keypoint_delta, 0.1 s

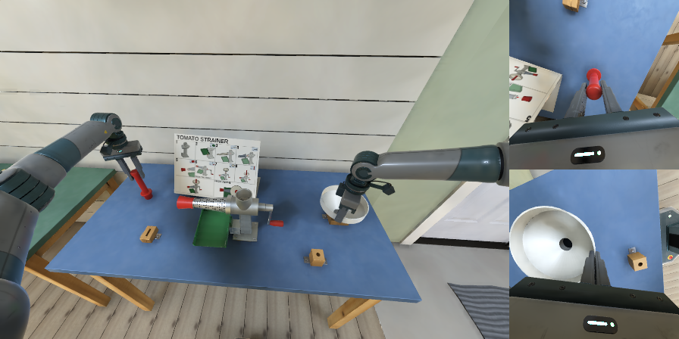R 323 583 403, 1 100 1, -52 1 -86, 1. L -531 545 598, 0 100 0, -94 0 -33, 33. Base. Camera 688, 0 64 76, 100 0 0

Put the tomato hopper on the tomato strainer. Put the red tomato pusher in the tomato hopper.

R501468502497501494501500501 L511458495514500507488500490 B500500500
